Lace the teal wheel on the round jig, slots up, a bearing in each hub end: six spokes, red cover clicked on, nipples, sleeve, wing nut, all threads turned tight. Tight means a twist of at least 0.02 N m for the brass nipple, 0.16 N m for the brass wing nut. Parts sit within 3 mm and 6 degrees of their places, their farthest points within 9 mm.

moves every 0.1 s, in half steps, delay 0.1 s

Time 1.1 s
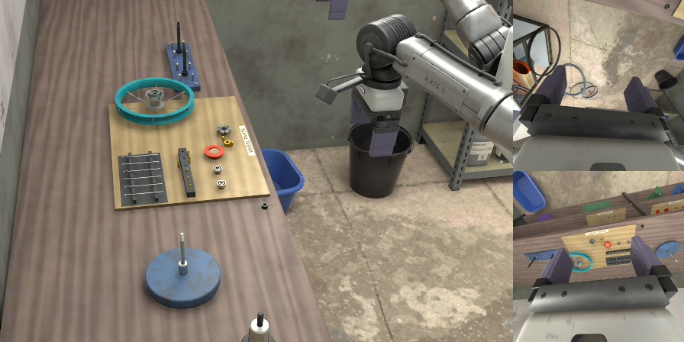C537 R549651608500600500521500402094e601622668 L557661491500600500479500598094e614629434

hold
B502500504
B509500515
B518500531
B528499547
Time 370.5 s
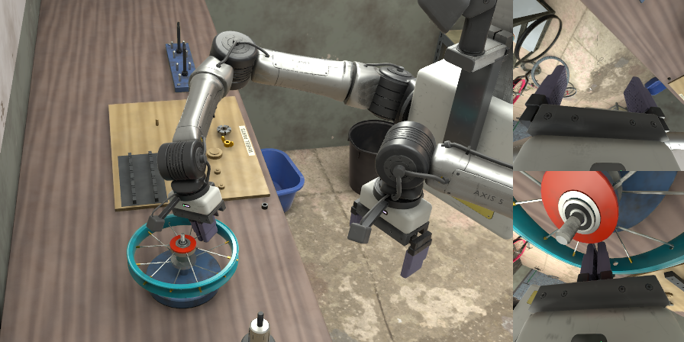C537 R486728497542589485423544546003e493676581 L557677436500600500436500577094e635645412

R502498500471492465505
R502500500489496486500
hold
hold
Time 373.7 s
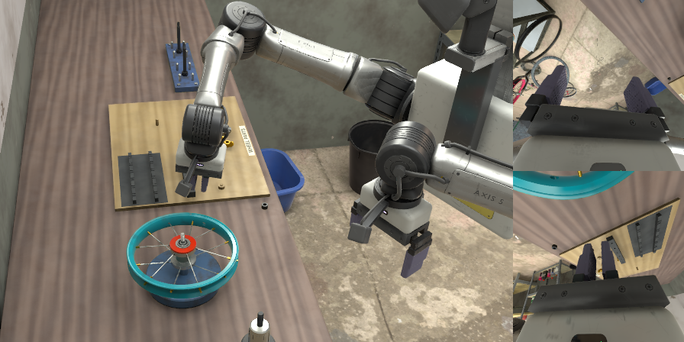C537 R478719533492596526400492498013e499661603 L557677436500600500436500577094e635645412

R476520627516444497500
R475520625516444499500
R474520619514446499500
R475518611515450501500
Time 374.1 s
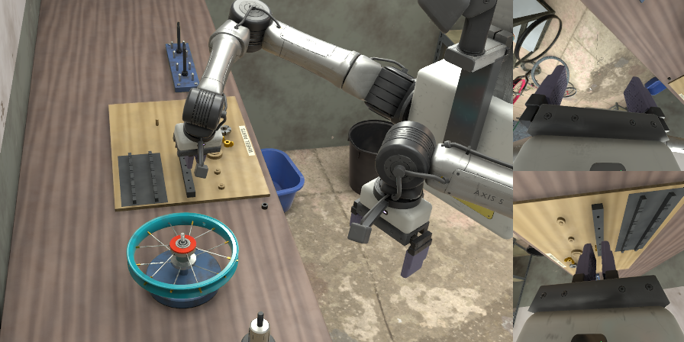C537 R473723559482593531409496458013e506671625 L557677436500600500436500577094e635645412

R478516596513456502500
R483514581511464502500
R487510560507472503500
R492506542505480503500
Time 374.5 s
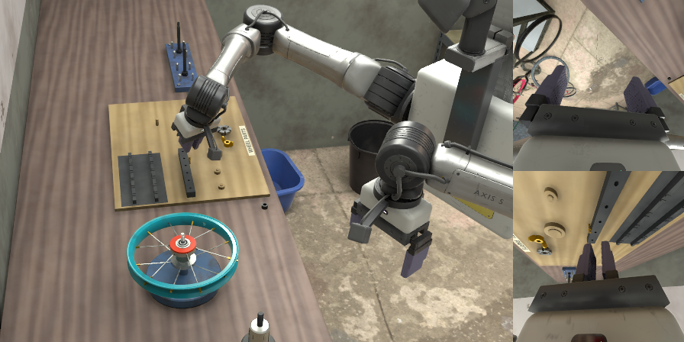C537 R469726578472591531425500433013e514682640 L557677436500600500436500577094e635645412

R494502524
R496500511502496500500
hold
hold
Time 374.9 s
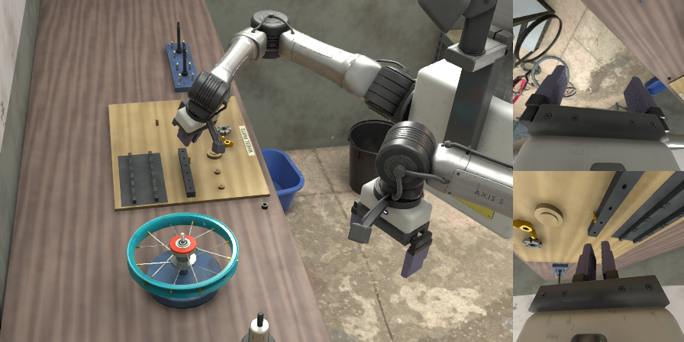C537 R468727583469590530431500428013e516684643 L557677436500600500436500577094e635645412

hold
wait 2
R500506500503502504500
R500512502505504507500
R500526502511508512500
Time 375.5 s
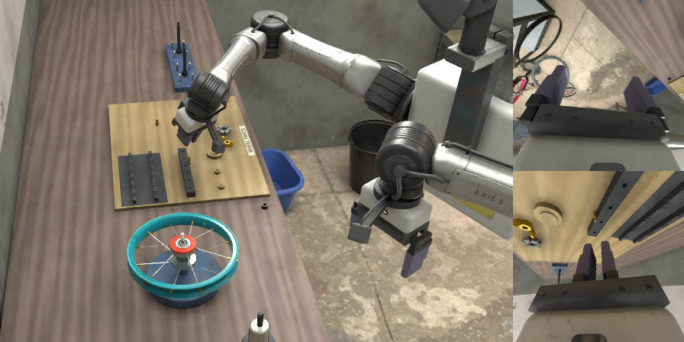C537 R468728583467589533429500429013e516684643 L557677436500600500436500577094e635645412

R499538504516514517500
R498542502515512515500e482500481
R498536500510508508500e485510485
R500524500505504503500
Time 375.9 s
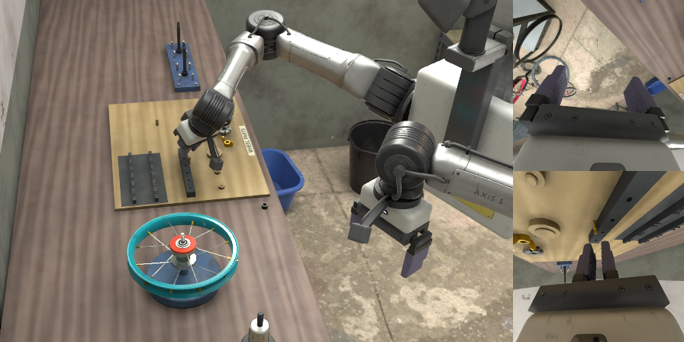C537 R467735584462582543425499434013e513684639 L557677436500600500436500577094e635644412

R500512502
hold
hold
R500500500500500500487
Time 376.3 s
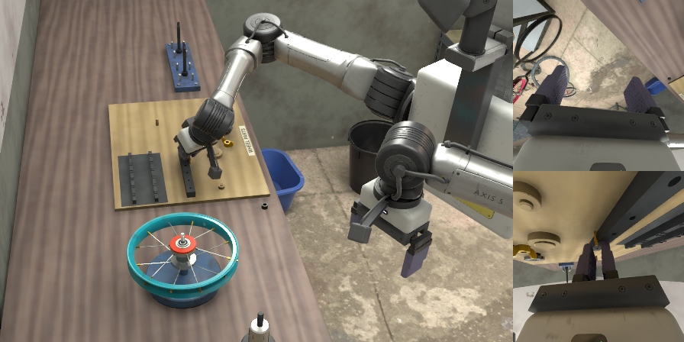C537 R467737584462581544424500435013e513685639 L557677436500600500436500577094e635645412

hold
hold
hold
hold
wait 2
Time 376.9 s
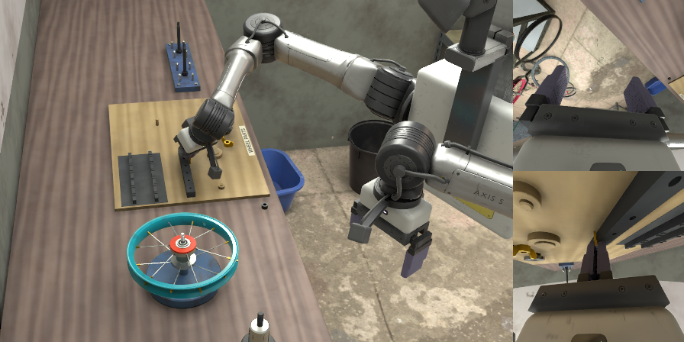C537 R467737584462581544424500435002e513685639 L557677436500600500436500577094e635645412

hold
R500494500
R500486498
R499474496497500496500
R500468488490502492500
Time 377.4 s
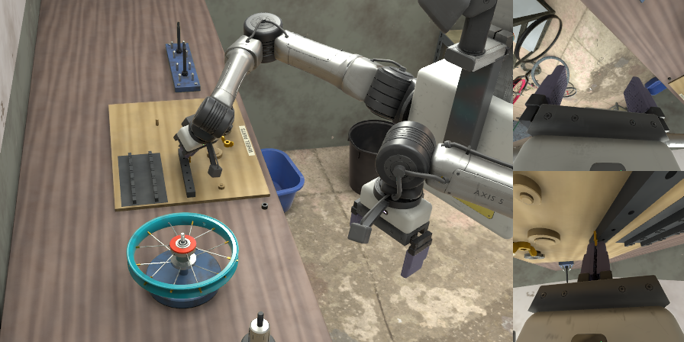C537 R467734583463583543424500435002e513684639 L557677436500600500436500577094e635645412

R497472462473506479500
R495480434457510466500
R494488416445512456500
R494492407438512455500
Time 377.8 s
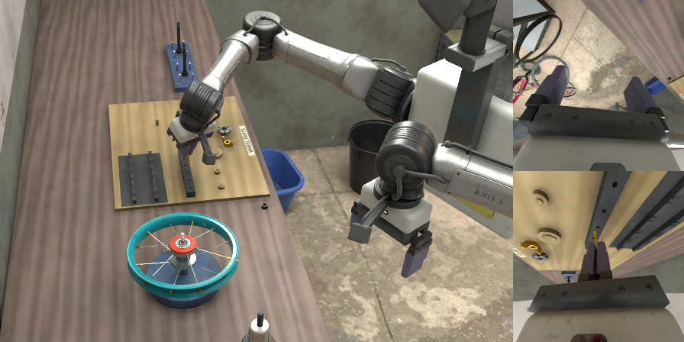C537 R467730572484596521420500440002e510681635 L557677436500600500436500577094e635644412

R493498403434512456500
R495502401435512458500
R492508398435514460500e479502467
R490510394433514460500e479506465
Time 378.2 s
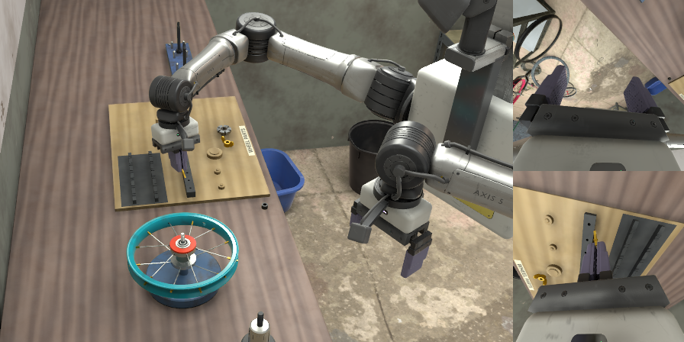C537 R465730548518594470414500449002e506681629 L557677436500600500436500577094e635645412

R488510394432512462500
R488510396432512464500
R488510398432514466500
R488508405435514468500
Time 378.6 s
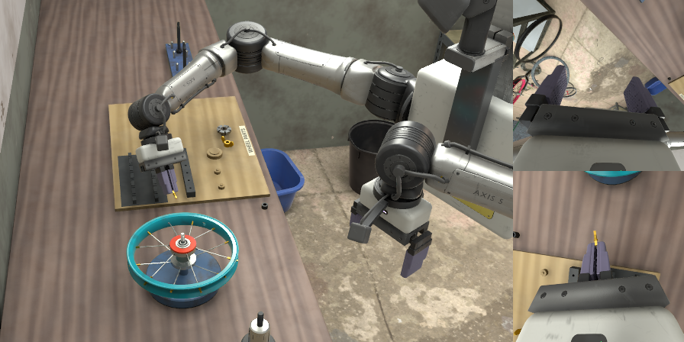C537 R462732527534562429410500457002e501686620 L557677436500600500436500577094e635645412

R489506421446510476500
R492506440460508483500
R501504461476506490500
R504504477
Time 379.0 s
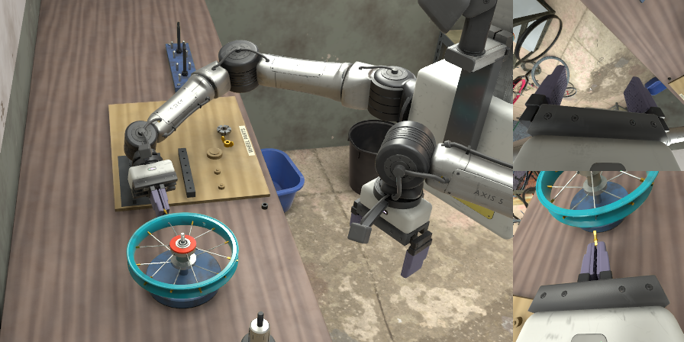C537 R461732516535540415408500461002e499694614 L557677436500600500436500577094e635645412

R504502489
R503502493
hold
R502500498
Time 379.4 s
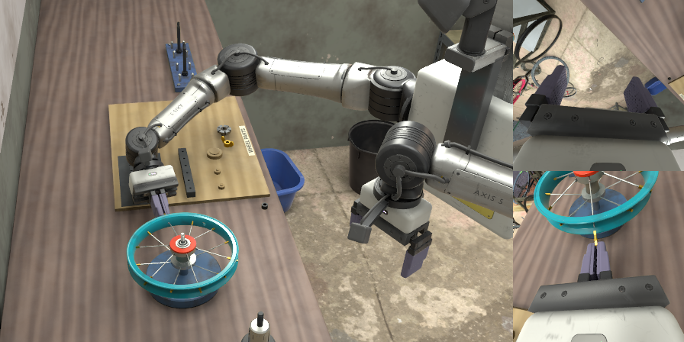C537 R462733515535539415408500462002e498695613 L557677436500600500436500577094e635645412

hold
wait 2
R502502498
R501502494
R502502491
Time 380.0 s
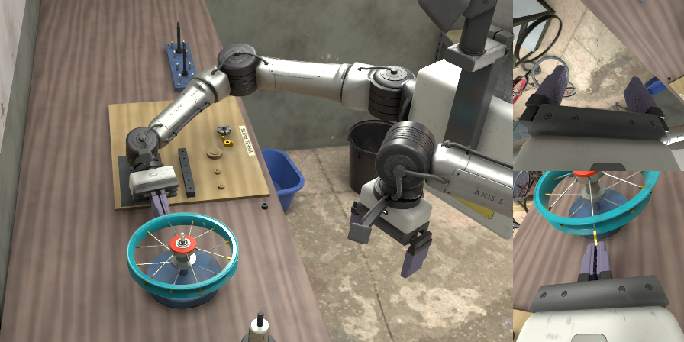C537 R462733514535539415408500462002e498695613 L557677436500600500436500577094e635645412

R505500493
R505500495
R503500495
R501500496e497492494
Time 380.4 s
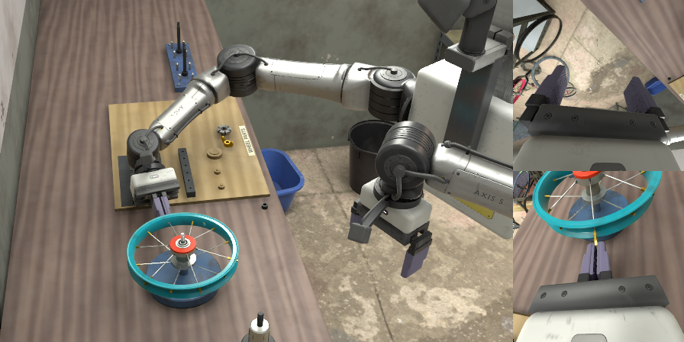C537 R463733512535539415408500462002e498695612 L557677436500600500436500577094e635645412

R501500496
R500498498
R500498498
R498496498
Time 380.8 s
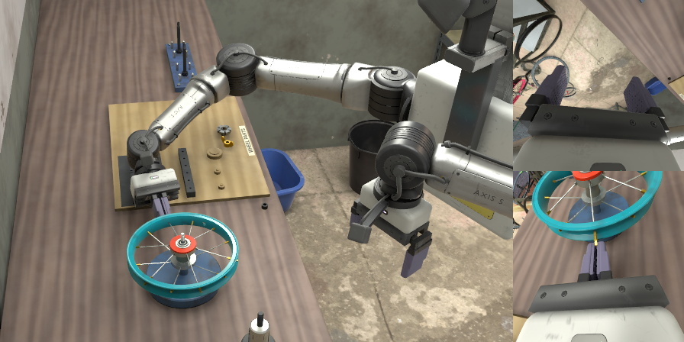C537 R463733512535539415408500462002e498694611 L557677436500600500436500577094e635645412

R498496498
hold
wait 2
R500500498
R501500496
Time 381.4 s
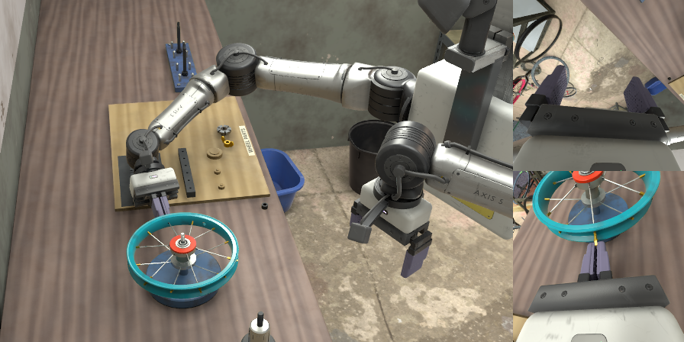C537 R463732512535539415408500462002e498693611 L557677436500600500436500577094e635645412

R503498493
R503498493
hold
hold
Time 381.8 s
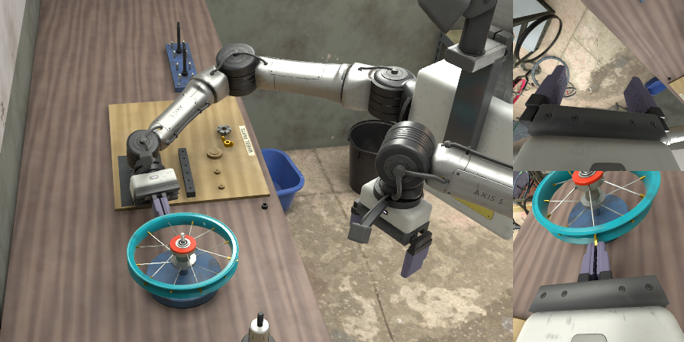C537 R463732510535539415408500462002e497693611 L557677436500600500436500577094e635645412

hold
R499500496494502513500
R498498492489506527500
R500498492484508534500
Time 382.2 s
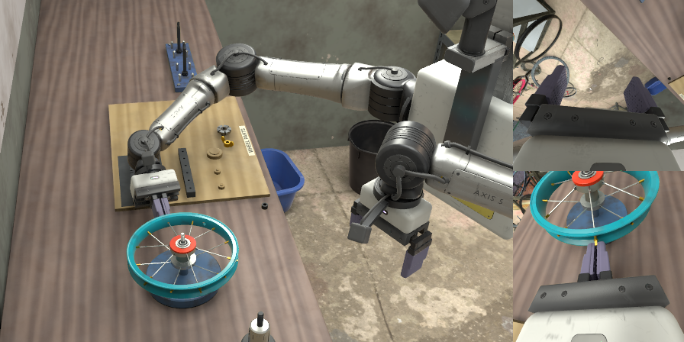C537 R463731509528538412408486464002e498694612 L557677436500600500436500577094e635645412

R500496492486508531500
R501498494492506520500
R503498493498502502500
R505498493508494478500
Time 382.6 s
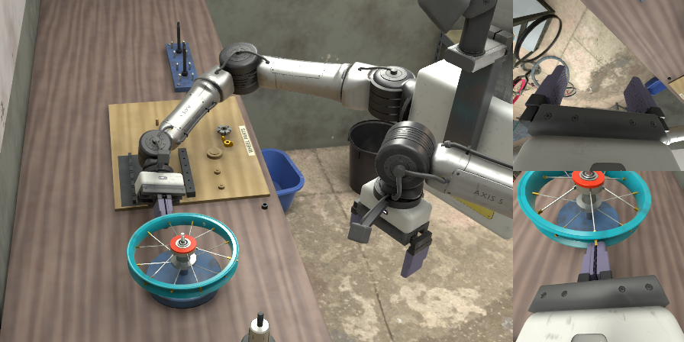C537 R463731509521537410409475468002e499695615 L557677436500600500436500577094e635645412

R507500495516488458500
R507500497524486444500
R509498496525486440500
R509498496521488451500e484490450
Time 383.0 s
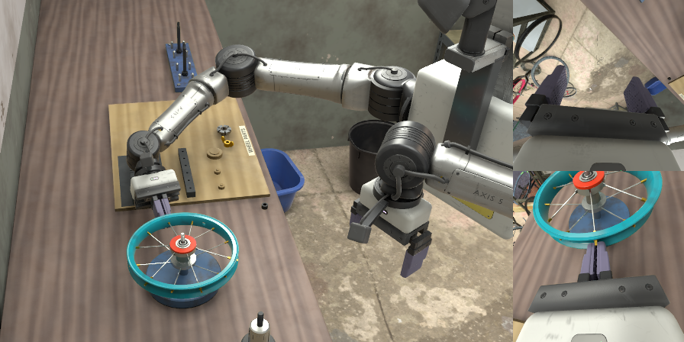C537 R464731509545538419411517459002e496694607 L557677436500600500436500577094e635645412

R507498497514490467500e488492462
R504500497507494482500
R502502500502498491500
R501502504
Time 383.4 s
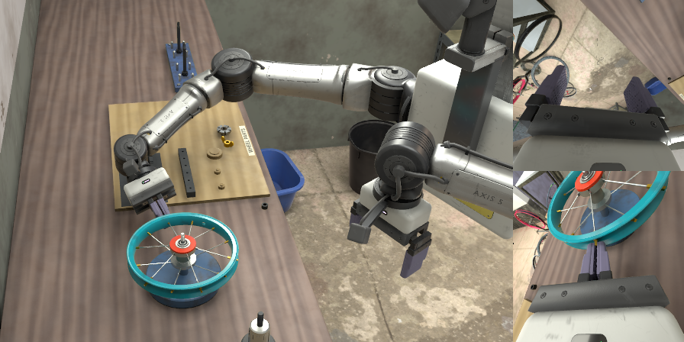C537 R464731510551537422414528457002e495693603 L557677436500600500436500577094e635645412

R499502506
hold
hold
hold
R498500500
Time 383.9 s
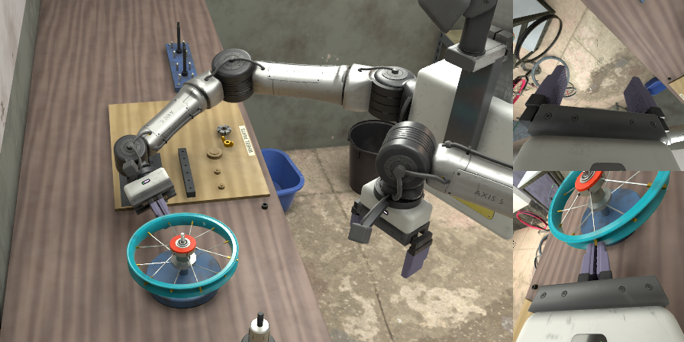C537 R465731510551536422414528457002e495693603 L558677435500600500436500577094e635645412

R500500498500500500510
R502500498500500500509
R502500500
hold
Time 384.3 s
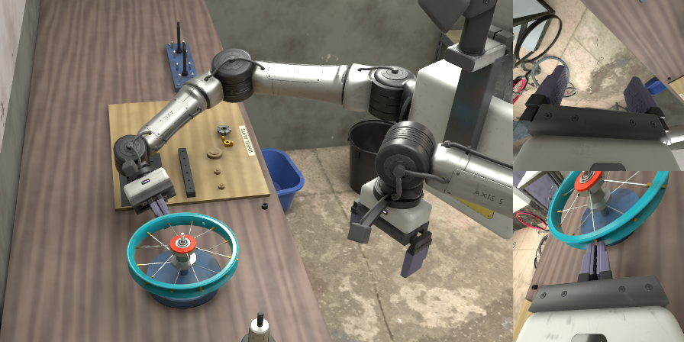C537 R464731510551536422414528457004e495693603 L557677436500600500436500577094e635645412

hold
hold
hold
hold
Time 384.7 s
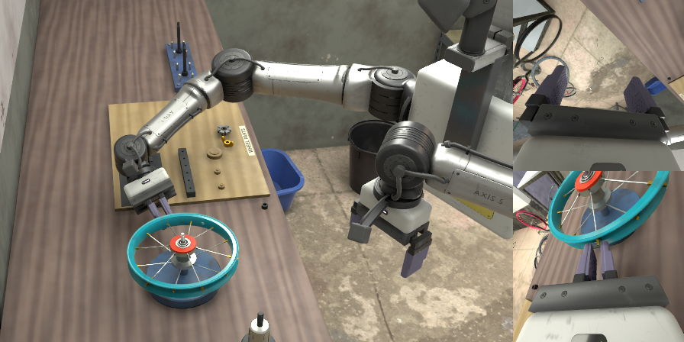C537 R465731510551536422414528457011e495693603 L557677436500600500436500577094e635645412

R499498504
R496494509502500500500
R494472513504500499500
R494448513508498500500
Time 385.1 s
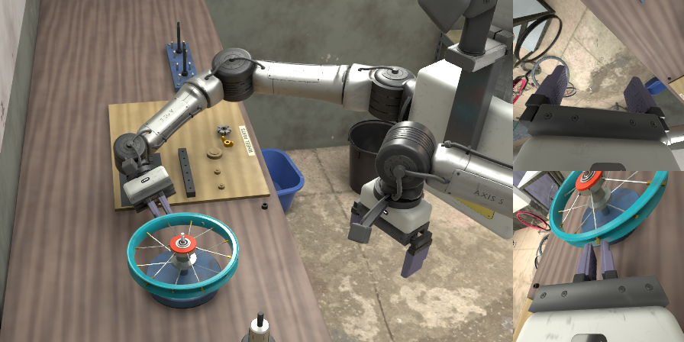C537 R464728512552538423415529457011e495692604 L558677436500600500436500577094e635645412

R496420509515498501500
R498408500521498504500
R503422493530496506500
R508450486538494509500
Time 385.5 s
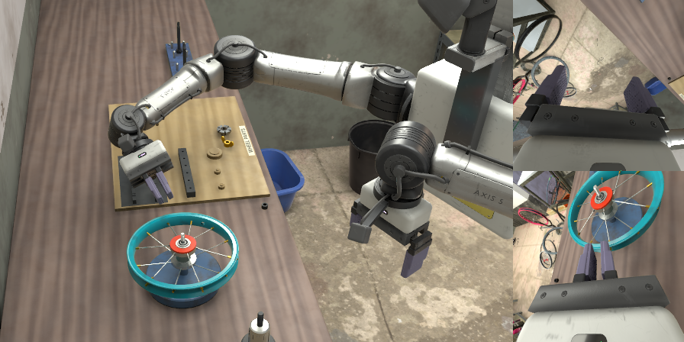C537 R464712512552552432414534461011e495682604 L557677436500600500436500577094e635645412

R510484478547490513500e496442446
R511508471555488520500e497442431
R510524469558486527500e497448419
R510530469557484532500e502450414
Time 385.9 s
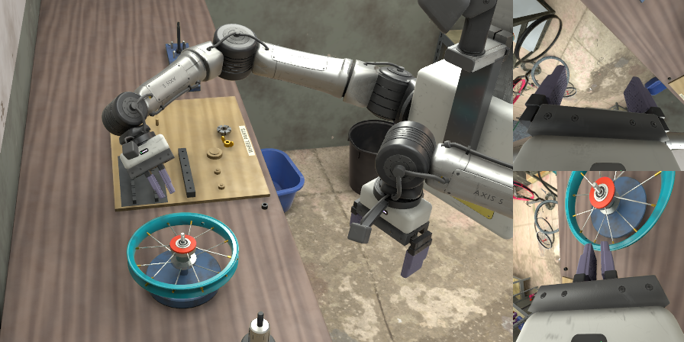C537 R466714506546581462412534467011e494671590 L557677436500600500436500577094e635644412

R511532471556480536500
R509530472555476540500
R507528472549474543500
R505526475543474543500
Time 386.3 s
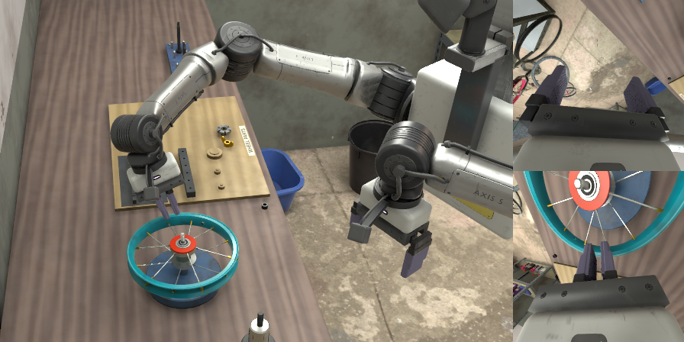C537 R467719501526597498410523463011e496662572 L557677436500600500436500577094e635645412

R503528485531480533500e509492451
R501528496518488519500e502508477
R501532504508496509500e495518497
R500530508e497512505
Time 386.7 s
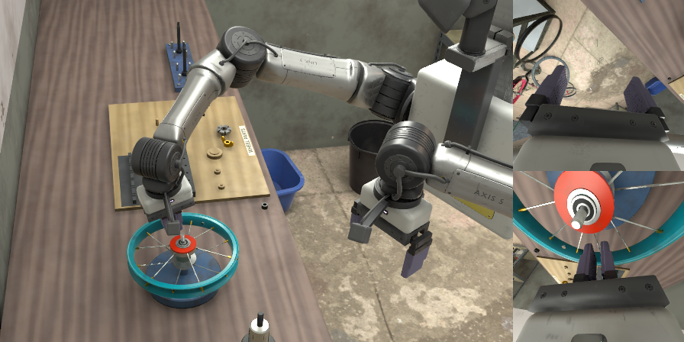C537 R468725499509598515411515457011e497663565 L557677436500600500436500577094e635645412

R500522508
R499510504498500500489
hold
hold
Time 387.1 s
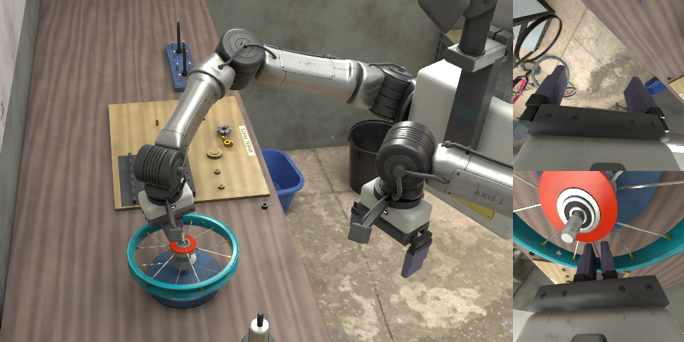C537 R468728500508599515411514457011e497664566 L557677436500600500436500577094e635645412

hold
hold
hold
R500500502
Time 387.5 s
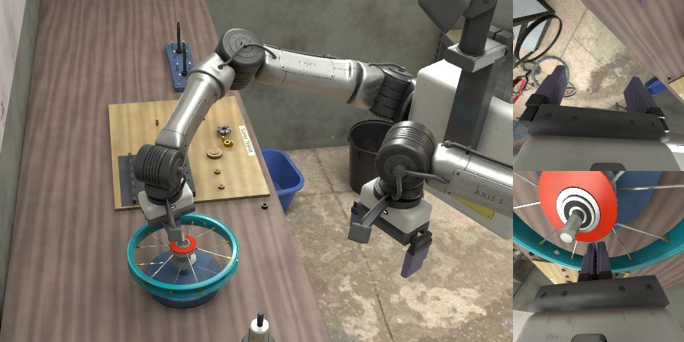C537 R468728500508599514411514457002e497664566 L557677436500600500436500577094e635645412

hold
R500500500
hold
hold
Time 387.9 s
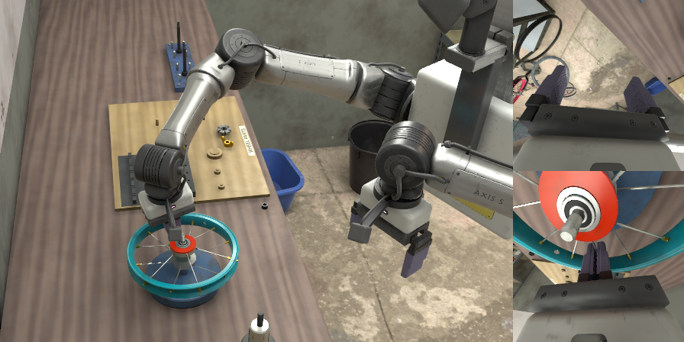C537 R468728500508599514411514457002e497664566 L557677436500600500436500577094e635645412

R507500503503508495500
R513500504504518491500
R522500506505530483500
R532500506504542477500
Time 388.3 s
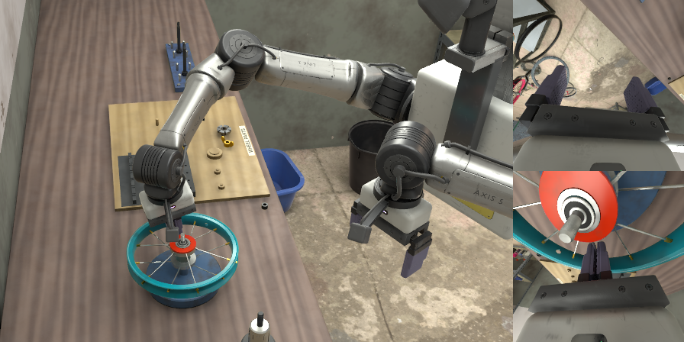C537 R471728501519597515407523472002e497664566 L557677436500600500436500577094e635645412

R540500506503552471500
R545500501502558467500
R546500495497562464500
R545500489493562465500e491518538
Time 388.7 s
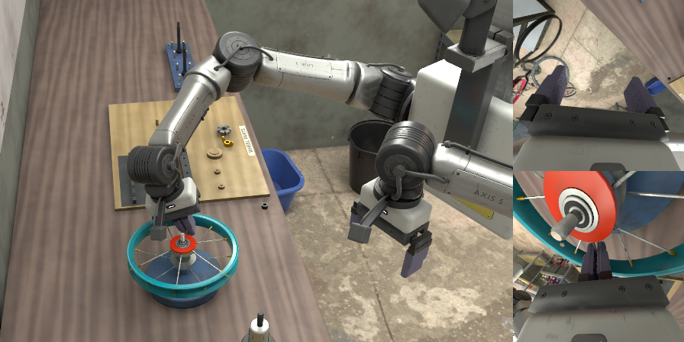C537 R479728501542591504409542507002e495668571 L557677436500600500436500577094e635645412

R540498484490556469500e494512542
R533498483489550474500
R524500485490538482500
R514500489492524489510
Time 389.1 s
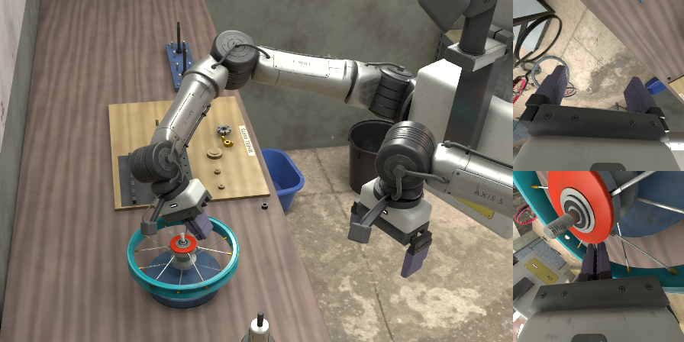C537 R486727498556581480426559533002e494671579 L557677436500600500436500577094e635644412

R507500495495512495507
hold
R500500500
hold
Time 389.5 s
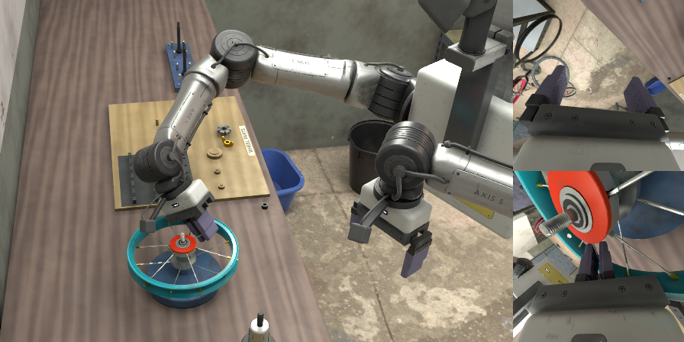C537 R487727497556579475430561535008e494671581 L557677436500600500436500577094e635644412

hold
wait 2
R498502500522508528500
R496504503546518560500e517430472
R494500503563522582500e519432453
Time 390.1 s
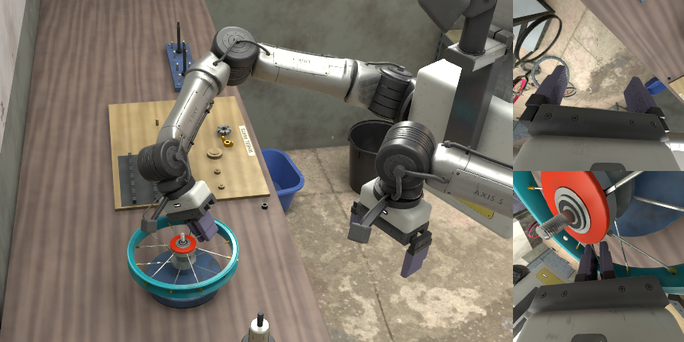C537 R487728498538591486422540548008e495664578 L557677436500600500436500577094e635644412

R493502505568526589500e521448429
R493498503567526591500e523464408
R493496503562524586500e525480397
R494496503552520569500e526490403
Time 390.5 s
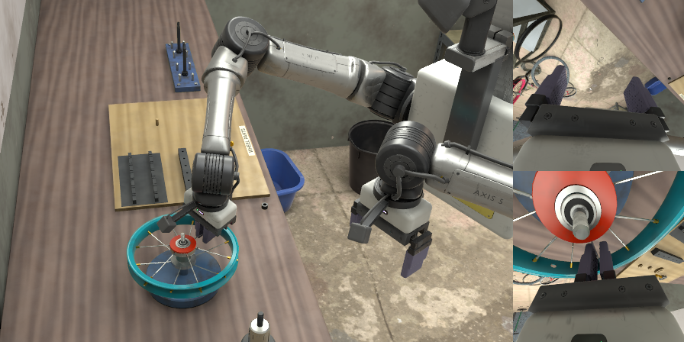C537 R485728499480594529430465563008e500657562 L557677436500600500436500577094e635645412

R496496503539516552492
R498496500522508530500
hold
R498500502
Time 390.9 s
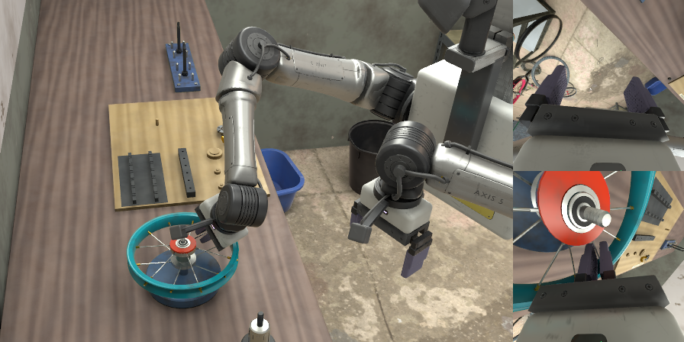C537 R485727499461579547447439559007e504655551 L557677436500600500436500577094e635645412

hold
hold
R502502500497498493500
R504504497474490462500
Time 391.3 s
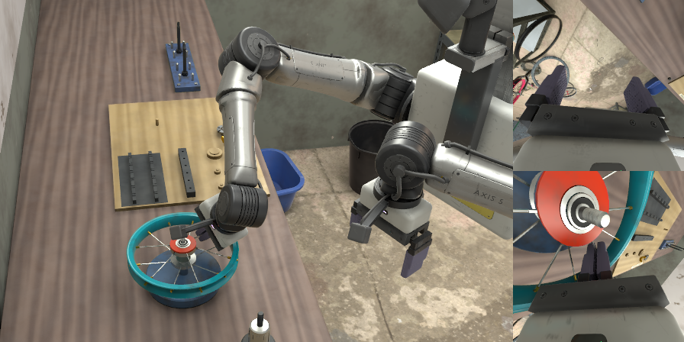C537 R485727499464582545443443559002e503655551 L558677435500600500436500577094e635645412

R506506497447480429500
R506506497431474409500
R507502497429472406500
R509500494427472406500
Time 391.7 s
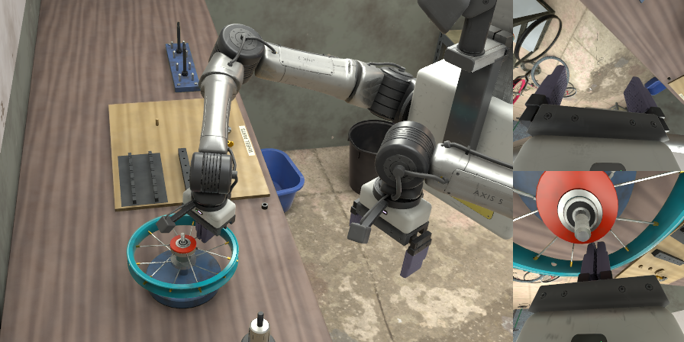C537 R486728498511599505419506559002e495667574 L557677436500600500436500577094e635645412

R507498497429474410510e482592567
R504498499449482435507e490570533
R502498500475492468500
R502502500505502505500
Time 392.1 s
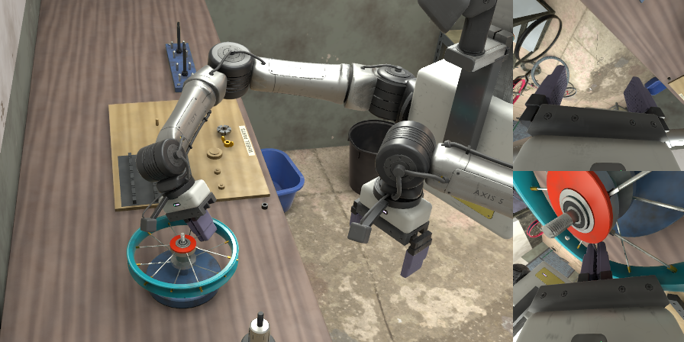C537 R487728497554581477428559537010e493681583 L557677436500600500436500577094e635645412

R498500500528512537500
R496502501549518566500
R494502503563524583500
R493500503571528592500e530402401
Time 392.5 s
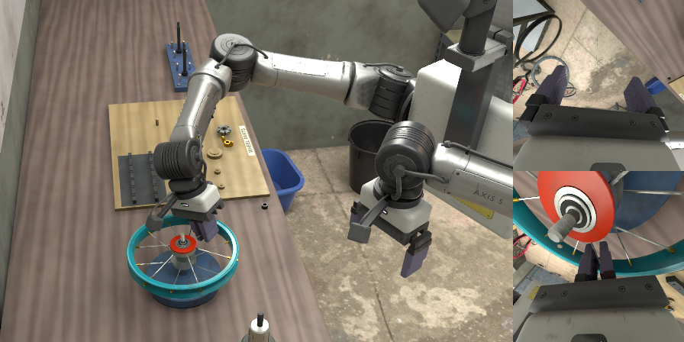C537 R486728498516599501419513557008e494668576 L557677436500600500436500577094e635645412

R493496505569528593500
R493494503558522578500
R496496503544516559492
R496498503527510535500
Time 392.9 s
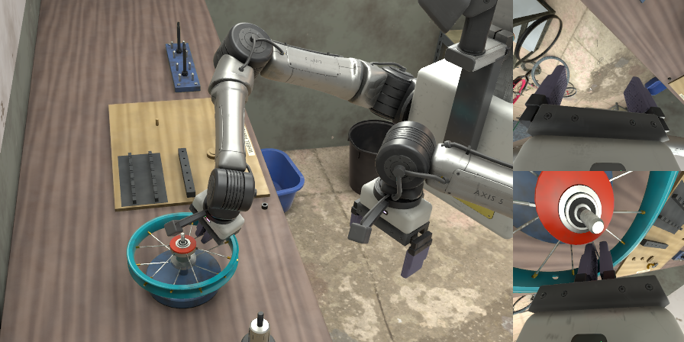C537 R485728499465583544443444560008e502656555 L558677436500600500436500577094e635644412

R498498502514504518500
R498498502505502507500
hold
hold
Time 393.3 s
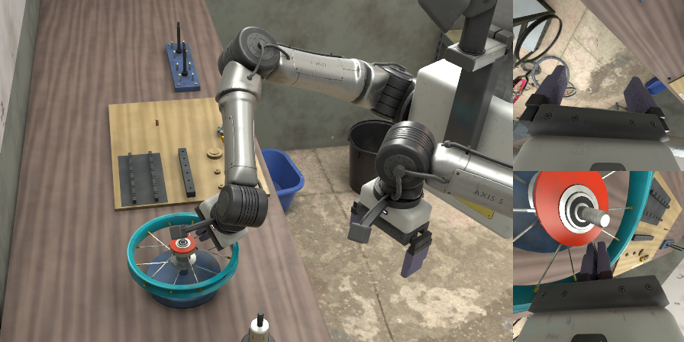C537 R484727499461579547447439559003e503655551 L557677436500600500436500577094e635644412

hold
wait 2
R504504497474490462500
R505506495447478425500
R506504497429472408500
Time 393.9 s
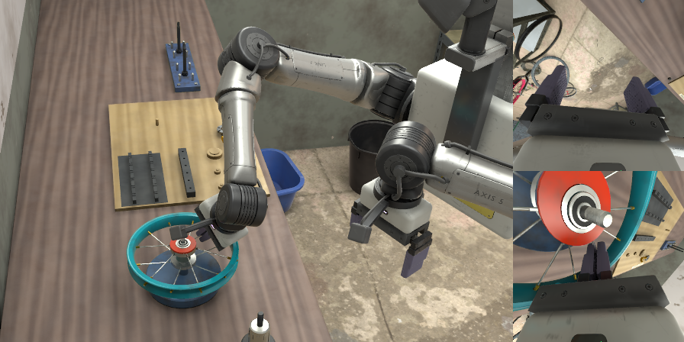C537 R485728498474589536435456562002e499659562 L558677435500600500436500577094e635644412

R507502497427472406500e464576621
R509500494426474404500
R507498495431474409510
R504496499449482435507
